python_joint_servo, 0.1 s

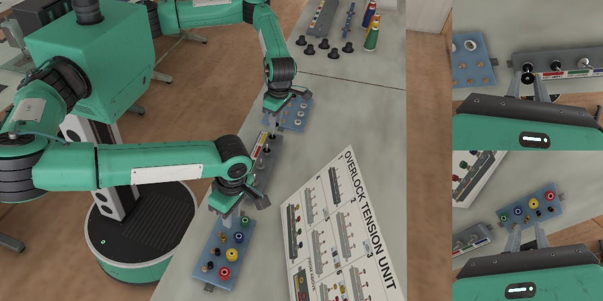R joints 116 48 -122 94 -74 77 -126, 624 -320 160, 0 -1 -100, -24 -97 1, 27. L joints 94 31 -98 94 -87 84 -131, 612 119 112, -1 0 -100, -24 -97 0, 25. Torso joints 629. Base. Camera 799 -753 848, -28 66 -70, 93 37 -2
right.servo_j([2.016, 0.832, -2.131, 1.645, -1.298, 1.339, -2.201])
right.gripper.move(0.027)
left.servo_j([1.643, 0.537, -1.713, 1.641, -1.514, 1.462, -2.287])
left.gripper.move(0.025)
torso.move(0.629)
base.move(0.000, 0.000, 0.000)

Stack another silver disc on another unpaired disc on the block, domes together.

left.servo_j([1.633, 0.425, -1.699, 1.590, -1.514, 1.464, -2.226])
left.gripper.move(0.019)
